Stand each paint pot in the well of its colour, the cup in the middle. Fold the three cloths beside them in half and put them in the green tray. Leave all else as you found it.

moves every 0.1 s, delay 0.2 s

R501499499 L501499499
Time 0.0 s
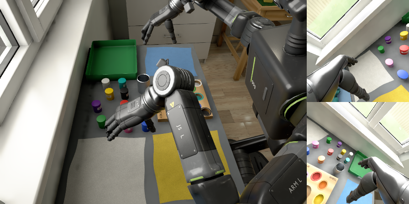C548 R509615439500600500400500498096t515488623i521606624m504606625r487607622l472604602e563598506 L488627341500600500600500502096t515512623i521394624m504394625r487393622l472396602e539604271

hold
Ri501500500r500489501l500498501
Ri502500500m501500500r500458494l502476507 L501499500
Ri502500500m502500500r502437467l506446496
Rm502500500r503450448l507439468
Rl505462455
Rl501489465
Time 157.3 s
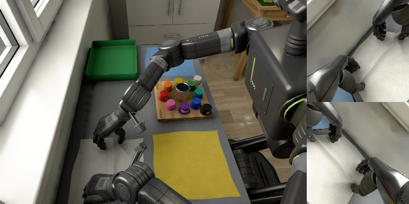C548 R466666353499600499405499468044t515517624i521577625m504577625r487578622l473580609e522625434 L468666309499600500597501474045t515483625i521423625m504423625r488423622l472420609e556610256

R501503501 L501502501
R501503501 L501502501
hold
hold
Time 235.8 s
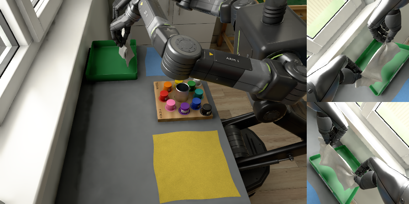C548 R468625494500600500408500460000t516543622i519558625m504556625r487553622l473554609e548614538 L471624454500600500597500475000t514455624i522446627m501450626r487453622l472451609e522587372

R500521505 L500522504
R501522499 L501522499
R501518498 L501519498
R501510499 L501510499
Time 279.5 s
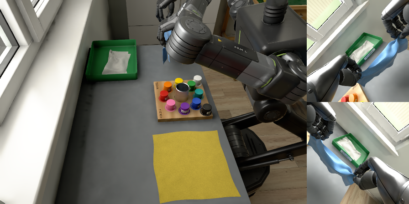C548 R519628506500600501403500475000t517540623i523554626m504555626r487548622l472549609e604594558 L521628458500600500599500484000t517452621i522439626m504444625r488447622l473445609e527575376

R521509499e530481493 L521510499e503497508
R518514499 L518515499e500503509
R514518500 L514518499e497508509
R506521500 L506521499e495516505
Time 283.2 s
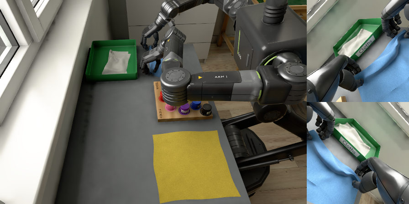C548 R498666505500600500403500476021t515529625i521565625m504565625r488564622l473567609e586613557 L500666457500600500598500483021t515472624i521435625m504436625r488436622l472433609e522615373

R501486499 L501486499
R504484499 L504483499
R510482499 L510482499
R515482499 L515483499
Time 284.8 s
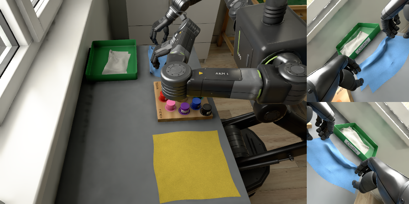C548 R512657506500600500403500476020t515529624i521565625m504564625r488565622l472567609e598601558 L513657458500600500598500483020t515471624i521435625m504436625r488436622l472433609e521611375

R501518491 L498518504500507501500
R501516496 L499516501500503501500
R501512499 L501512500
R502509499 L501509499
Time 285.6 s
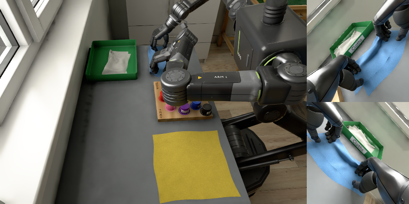C548 R512667503498600500404498471020t515529624i521565625m504564625r488565622l472567609e596603558 L512667459498600501597502474020t515471624i521435625m504436625r488436622l472433609e522617374

hold
R500500500
L501500499500500500500
hold
Rt500500501
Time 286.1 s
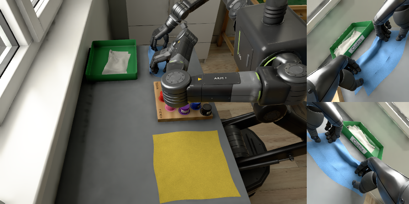C548 R512667503498600500404498471020t515529624i521565625m504564625r488565622l472567609e596603558 L513667459498600501597502474020t515470624i521435625m504436625r488436622l472433609e522618374

R502500500 L502500500
R504500501 L503500502t501501500
R507500503 L505499504
R509500505 L507499505
R510500506 L508499506
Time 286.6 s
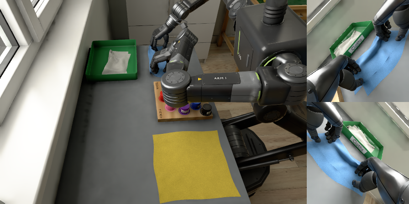C548 R513667503498600500404498471018t515531625i521565625m504564625r488565622l472567609e597602558 L513667460498600501597502474019t514470624i521435625m504436625r488436622l472433609e522618375

R510500505t500497500 L508499506
R509500504t499496500 L507499505t501501501
R507500503t499495500 L506499503
R505499502
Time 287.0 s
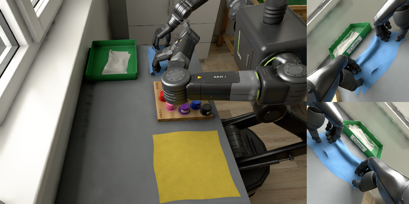C548 R516667506498600500404498471017t516532624i521565625m504564625r488565622l472567609e601597558 L516667463498600501597502474020t515471624i521435625m504436625r488436622l472433609e523619378

Rt499496501 L502500500
hold
hold
Lt501502500
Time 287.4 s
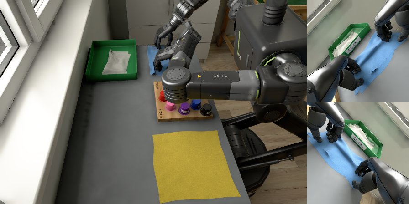C548 R517667507498600500404498471021t515528624i521565625m504564625r488565622l472567609e602596558 L517667463498600501597502474019t515470625i521435625m504436625r488436622l472433609e523619379

Rt500498500
L502500500
R500499501t500499500 L503500502
R500499503 L505499504
R501499505 L507499505
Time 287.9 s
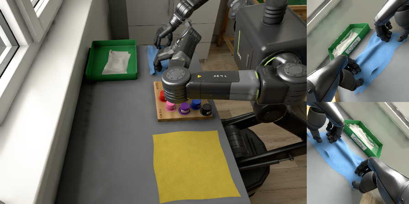C548 R517667507498600500404498471021t515528624i521565625m504564625r488565622l472567609e602596558 L517667464498600501597502474020t515471624i521435625m504436625r488436622l472433609e523619379

R501499507 L509499506
R501499507 L509499507t500501500
R501499506t499500500 L509500506
R501499505 L507499505
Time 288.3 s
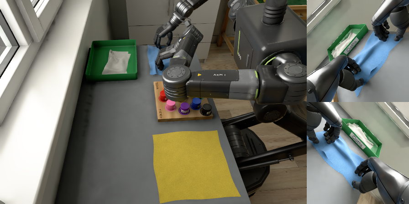C548 R517667509498600500404498471021t515528624i521565625m504564625r488565622l472567609e603595558 L520667466498600501597502474020t515471624i521435625m504436625r488436622l472433609e523619382

R500498503t499501500 L505498503
R500497501 L503496501
R501496500t500501500 L501496499t500499500
R501496499 Lt500499500
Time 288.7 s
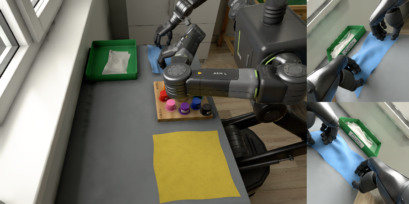C548 R517667511498600500404498471021t515529624i521565625m504564625r488565622l472567609e604593558 L522667468498600501597502474021t515472624i521435625m504436625r488436622l472433609e524620385

L500498499
hold
hold
R498494499t500494500i500506500m500506500r500506500l500506500 L499494498t500506500i500494500m500494500r500494500l500494500
R495488499500501500500t500493500i500507500m500508500r500507500l500507500 L495489496500499500500t500508500i500493500m500492500r500492500l500492500e499491499
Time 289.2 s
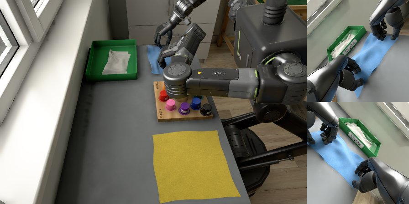C548 R517666511498600500404498471020t515529624i521565625m504564625r488565622l472567609e604593558 L522666468498600501597502474020t515471624i521435625m504436625r488436622l472433609e524619385

R490485498500502500500 L490485494500498500500m500494500
R485485497500502500500 L485485493500498500500t500503500
R480488497500502499500 L481489492500498499500
R476490497500502500500 L478491491500497500500
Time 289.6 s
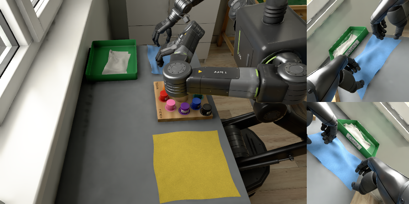C548 R515663511498600500404498472033t515523624i521571625m504571625r488571622l472573609e603594558 L520662467498600501597502475033t515477624i521429625m504429625r488428622l472426609e524616384

R476493497500502500500 L478493491500497500500
R478495497500502500500 L479494491500498500500
R482496498500502500500 L482496492500498500500
R486496498500502500500 L486496494
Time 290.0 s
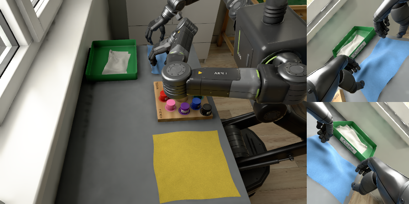C548 R504659510499600500403499475034t515522624i521572625m504572625r488572622l472574609e593605558 L510659464499600500598501479035t515478624i521428625m504428625r488428622l472426609e522614379

R492497499 L493497497
hold
hold
hold
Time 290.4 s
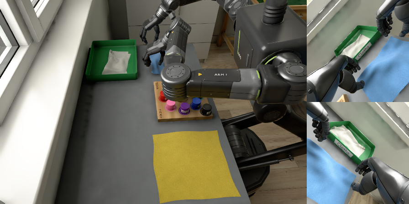C548 R499658510500600499403499477034t515522624i521572625m504572625r488572622l472574609e589609557 L504658462499600500598501480035t515478624i521428625m504428625r488428622l472426609e522614377

R499500498501498500500t500501500i500499500m500499500r500496500l500496500 L500501497500498500500t500499500i500501500m500501500r500504500l500504500
R497503497501497499500t501509498i500496499m500498499 L498503495500496499500t501490498i500504499m500502499e500499500
R495505497501495499500t500503500i500498500m500498500r500498500l500498500 L497505493500495498500t500497500i500502500m500502500r500502500l500502500
R494506497500494499500t501505499i500498500r500499500l500499500 L496506493500494498500t500495499i500502500m500501500r500501500l500501500
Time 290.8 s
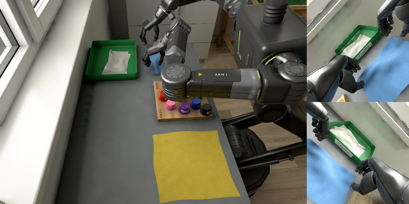C548 R498659510500600500403500475031t515525624i521570625m504571625r488569622l472571609e588610557 L504659461500600500599500483031t515476624i521430625m504429625r488431622l472429609e522614377

R495507497500494498500t501515496i500493498m500496499 L497508493500494498500t501486496i500508498m500504499
R496509497501494498500t500498500i500501500m500501500 L497509494500494499500t500501500i500501500m500500501
R498509498501496499500t500506499i500496500m500498500 L499509495t500492498i500505499m500503499
R500509498t499491503i500503502 L500509497t499509503i500497502m500500501
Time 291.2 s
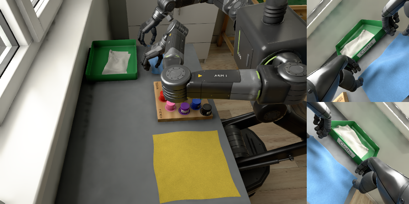C548 R496662509502600501406503467017t516535622i521565624m504568624r488568622l472570609e585614556 L502662458503600500600497492016t516465622i521436624m504432624r488431622l472429609e522616376

R501507499i500501501m500499501 L501508499i500498501
R500506499 L501507500
R500504500t500497500 L501505500
R501504499 L501504499t500501500i500499500
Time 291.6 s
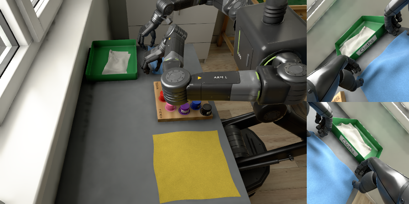C548 R496666509503600501406503466025t515528624i521568626m504568625r488568622l472570609e584615556 L502666458502600500600498493025t515473624i521433626m504432625r488432622l472429609e522618376

hold
hold
R501500499
hold
Rt500501501i500498500m500498500r500498500l500498500 Lt500499500i500502500m500502500r500502500l500502500
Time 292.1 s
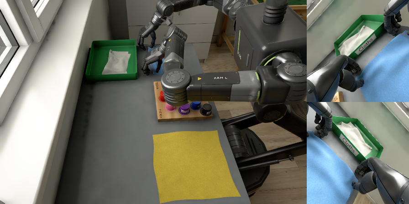C548 R495667509502600501406503466027t515526624i521568626m504568626r488568622l472570609e584615556 L502667458502600500600498492026t515474624i521432625m504432625r488432622l472429609e523619376

R500500499t501505499i500497499m500498499r500494500l500494500 L500500499t500495499i500503499r500506500l500506500
Rt501512497i500493498m500496498r500494500l500494500 L499500499t501488497i500506498m500503499r500506500l501506500
R499500498t502521494i500489497m500494498r500495500l501495500 L498500499t502480494i499511497m500505498r500505500l501505500
R498499498i500491498 Lt502481494i499510498m500505498
Rt499493502i500503501m500501501r500501500l500501500 L499498500t502480492i499511497m500506498
R499498499t499493503i500504502m500502501r500499500l500499500 L499498500t502482492i500511496m500507498r500502500l500502500
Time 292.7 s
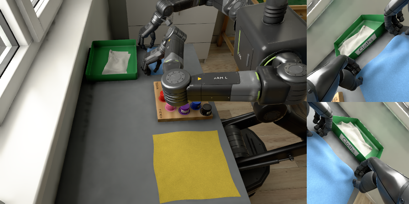C548 R495668508503600501406503466006t516540621i521559623m504563624r488562622l472563609e584616556 L501668458502600500600498493005t516459621i521441623m504437624r488438622l473436609e523619376

R499498499t501506498i500497499m500498499r500498500l500498500 L499498500t502483492i500512496r500503500l500503500
R499499499t503523490i499487496m500493498r500497500l500497500 L499499499t501484493m500504499r500503500l500503500
Rt499495502i500501501m500498501r500501500l500501500 Lt501488495i500511497r500503500l500503500
Rt500497502i500501501m500501501r500499500l500499500 Lt500492497i500509497m500503500r500503500l500503500
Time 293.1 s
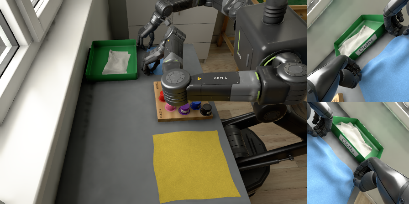C548 R494667508503600501406503466003t516542621i521558623m504562624r488560622l472562609e583617555 L501667458502600500600498493000t517454620i521441624m504441623r488441622l473439609e523619376

Rt499486505i500504502m500502502r500502500l500502500 Lt499497499i499507498m500502500r500503500
Rt500490503 Lt499500501i499505499m500501501l500502500
Rt499489503i500502501 Lt498503501i500504499
Rt499491502 Lt499504502i500502500r500501500l500501500
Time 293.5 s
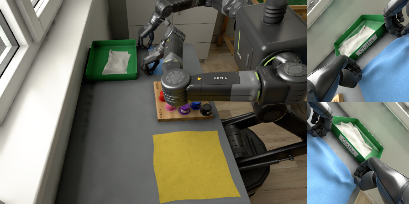C548 R494667508503600501406503466007t515539623i521559625m504561625r488560622l472562609e583617555 L501667458502600500600498492000t517455621i521441625m504442624r488444622l473442609e523619376

R501500499 Lt499504501r500501500l500501500
Rt500493501 Lt499504501m500499500
Lr500501500l500501500
Lt500503501i500499500
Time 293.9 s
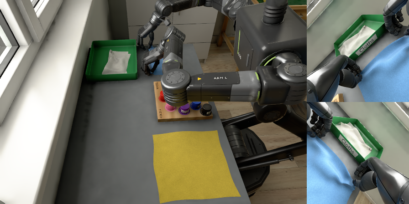C548 R494667508503600501406503466013t515533624i521561626m504561625r488562622l472563609e583617555 L500667458502600500600498493001t516459623i521443625m504442624r488445622l472443609e523619376

Lt500507502i500496501m500498501r500493500l500494500
Lt500508502i500495501
Rt500496501 Lt500508502l500494500
Lt499507501i501497501
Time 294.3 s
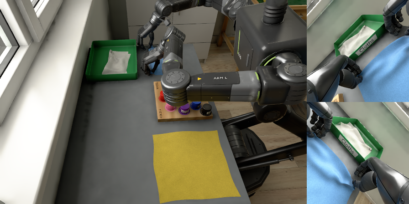C548 R494667508503600501406503466014t515532624i521561626m504561625r488562622l472563609e583617555 L500667458502600500600498493009t515465624i521441625m504440625r488441622l472440609e523619376

hold
Rt500497501
hold
Lt500501500i500499500
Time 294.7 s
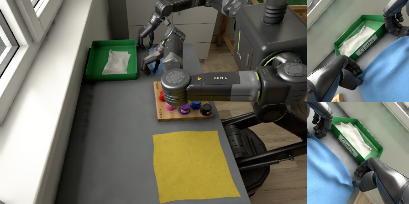C548 R494667508503600501406503466014t515532625i521561626m504561625r488562622l472563609e583617555 L500667458502600500600498493015t515470625i521439626m504440625r488439622l472437609e523619376

hold
Lt500499500i500501500m500501500r500502500l500502500
R502499499 Lt500494500i500505500m500505500r500505500l500506500
R502496499t500497500 L499500500i500506500r500505500
R501492499 Lt500494500i500507500m500506500r500506500l500506500
R500488499t500499500i500501500m500501500 Lt500494500i500508500m500506500r500506500l500506500
R502486499t500496500i500506500m500506500r500506500l500506500 Lt501494500i500508499m500506500r500506500l500506500
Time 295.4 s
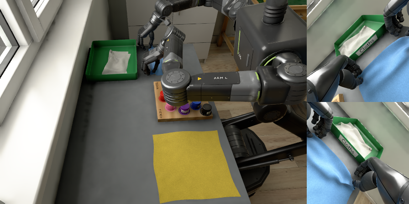C548 R494666508503600501406503466016t515530625i521561626m504561625r488562622l472563609e583616555 L500667458502600500600498493007t514465625i521442626m504444626r488444622l472442610e523619376

R504486500t500495500i500508500m500508500r500508500l500508500 Lt501494500i500509498m500506500r500506500l501506500
R507488499i500507500 Lt501493499m500505499
R509490498 Lt501486496i499509497m501505498
R509493498 Lt503473489i497516494m501509495
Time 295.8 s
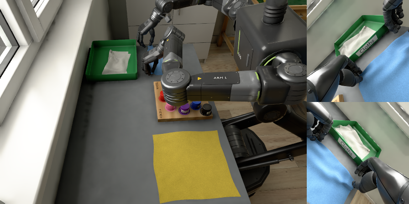C548 R494662508503600501406503466024t515527625i521566626m504566625r488566622l472568609e583615556 L500667458502600500600498493000t515462626i522447626m503448627r488450622l472449610e523619376

R508496498 Lt505463481i497522490m502512493
R506498498 Lt505463481
hold
Lm499513493
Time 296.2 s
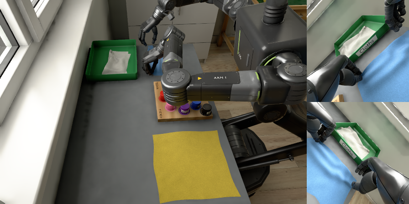C548 R498659508503600501406503466029t515525625i521569626m504569625r488570622l472571609e586612557 L500667458502600500600498492000t514460625i519448626m505448627r488452622l473451610e523619376

hold
hold
hold
R500502501500504501500 L502499499i498523489
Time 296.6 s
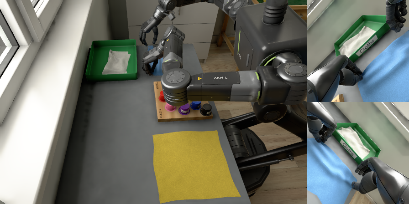C548 R498659508503600501406503466029t515525625i521569626m504569625r488570622l472571609e586612557 L500667458502600500600498492000t515460625i520448626m503451626r488452622l473451610e523619376

R499506503500507501500t500498500i500502500m500502500r500502500l500503500 L502497499
R499509503500506501500 L501495499
R500510501m500502500l500502500 L501492499
R501510499 L501491499i496523489m502507496
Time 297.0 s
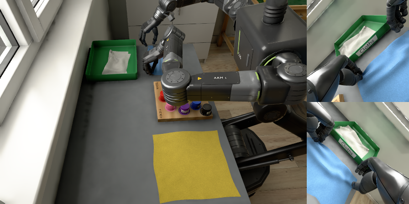C548 R498661508502600501404502471030t515524625i521570626m504569625r488570622l472572609e587612557 L500667458502600500600498492000t516459625i522448626m503454624r488452622l473451610e522619376

R501509499 L501491499
R501507499 L500493499
R501505499 L500494499
R501503499 L501496499
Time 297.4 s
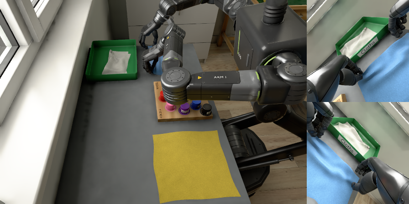C548 R498665509502600501404502473033t514523625i521571626m504571626r488571622l472574609e587613557 L500664458502600500600498492000t516459625i523447626m505453625r488452622l473451610e522617376

R501501499
hold
Rt501499500
hold
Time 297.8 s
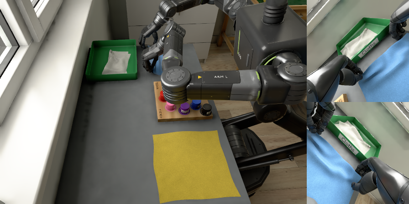C548 R498667509502600501404502473033t515523625i521571626m504571626r488571622l472574609e587613557 L500662458502600500600498492000t517459625i523447626m505453625r488452622l473451610e522617376

hold
Rt501506500i500494500m500495500r500494500l500495500
hold
Ri500494500m500494500r500494500l500495500
Rt500506500i500494500m500494500r500494500l500495500
Rt500506500i500494500m500494500r500494500l500495500
Rt500507500i500494500m500494500r500494500l501494500
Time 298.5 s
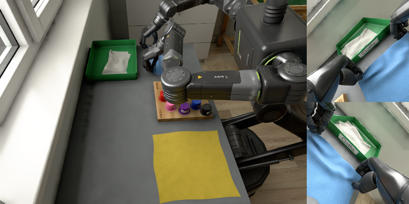C548 R498667509502600501404502473024t515526625i521565626m504565626r488565622l472568609e587613557 L500662458502600500600498492000t517459625i523447626m505453625r488452622l473451610e522617376

Rt500508499i500493499m500494499r500494499l501494500
Rt500508499i500494500m500494500r500494499l500495500
Rt500508499i500494500m500495500r500494500l500495500
Rt500506500i500494500m500495500l500495500
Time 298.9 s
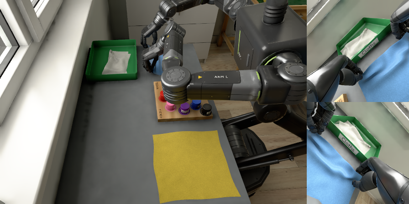C548 R498667509502600501404502473013t515531625i521558626m504559625r488558622l473562609e587613557 L500662458502600500600498492000t517459625i523447626m505453625r488452622l473451610e522617376

Rt500506500i500493499m500494500r500495500l500494500
Rt500507499i500493498m500494499r500494500l500494500
Rm500493499l500494500
Rt501509497m500497498
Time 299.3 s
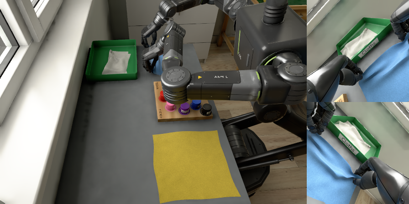C548 R498667509501600501404502473002t514536626i521552626m504553627r487551622l472554609e587613557 L500662458502600500600498492000t517459625i523447626m505453625r488452622l473451610e522617376

Rt501514496i499494498m501496498
Rt501515496i499493498
hold
hold
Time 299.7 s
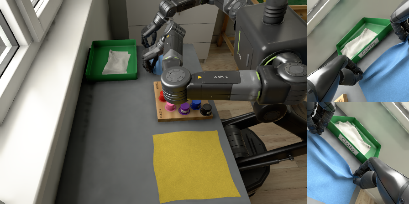C548 R498667509501600501404501473000t514536625i521551626m504553626r488547622l472550609e587613557 L500662458502600500600498492000t517459625i523447626m505453625r488452622l473451610e522617376

Rm500495498
R500501500
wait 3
R500500499
hold
hold
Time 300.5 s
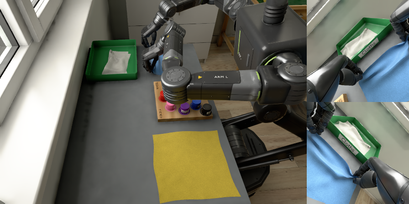C548 R497667509501600501404502473000t514536626i521550626m504552626r488547622l472549609e586614557 L500662458502600500600498492000t517459625i523447626m505453625r488452622l473451610e522617376

hold
hold
R500500499
hold
hold
R500500499
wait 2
R500496499t502522492i499489496m500494497 L501496499t503466483i496522490e499495501
R500492499t504531487i498484493m501491495 L501494499t502467484
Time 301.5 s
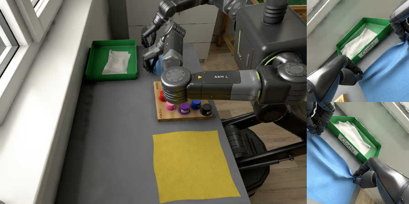C548 R497667508502600501404502473000t514536626i521550626m504552626r488547622l472549609e586614556 L500662458502600500600498492000t517459625i523447626m505453625r488452622l473451610e522617376

R500487499t504534485i498483492m501490495 L501491499500501500500t502468484i496521490m500507496
R501483499500501501500i497482492 L501489499500502501500
R502481499t504534485 L501487499500502501500t502469485i496521491
R502482498500501501500 L501487499500502501500i496521491
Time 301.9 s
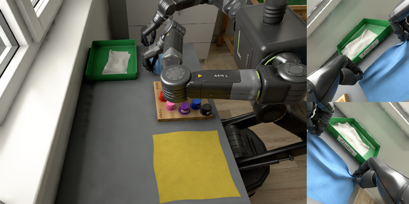C548 R497663508501600501404501473000t514538625i522551626m504552626r488547622l472549609e586613557 L500659458502600500600498491000t517458625i523447626m506452625r488452622l473451610e522614376

R501482499 L501488499500502501500t502470485e499490499
R500482499499501500500 L501489499501502501500e499486499
R501485499500501500500 L500490499501502501500m499507496e499486499
R501488498 L501492499t502470485e499488500
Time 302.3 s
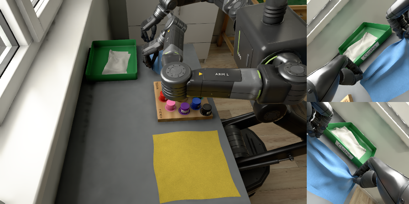C548 R497656508500600500403501474000t514538626i521551626m504551626r488547622l472549609e586612557 L500655458501600500599499488000t517459625i522447626m506453625r488452622l473451610e521610375

L501495499
R501497499
hold
hold
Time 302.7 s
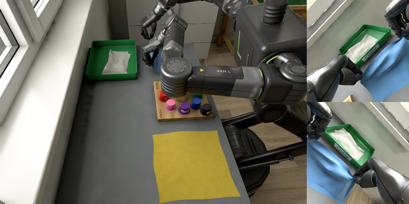C548 R497653508500600500403500475000t514538626i521551626m504551626r488547622l472549609e586612557 L500653458500600501599500487000t516459625i522447626m505453625r488452622l473451610e521607375

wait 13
R500492499 L500492499
R499485499e497495500 L500486498
R499480498e496496500 L500480498e500481500
R499477498500499500500 L499478498e501474500
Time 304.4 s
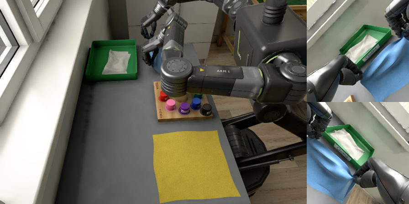C548 R497651508500600501403500475000t514538626i521551626m504551626r488547622l472549609e586612557 L500651458500600501599500487000t516459625i522447626m505453625r488452622l473451610e521607375

R499475498 L499474498e501475500
R498473499500499500500 L499473498e502474500
R496470498 L497470497e503471499
R494467497500499500500 L495467496e504473499
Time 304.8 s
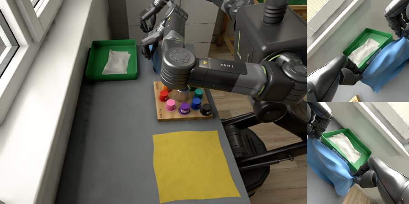C548 R496641508500600500404500474000t514538626i521551626m504551626r488547622l472549609e583611556 L499641458500600501599500487000t516459625i522447626m505453625r488452622l473451610e521595374

R491467496 L492468495e505473498
R487469495500499500500 L488469495e506473498
R481472494 L482472494e505480498
R476477494500499500500 L477477494
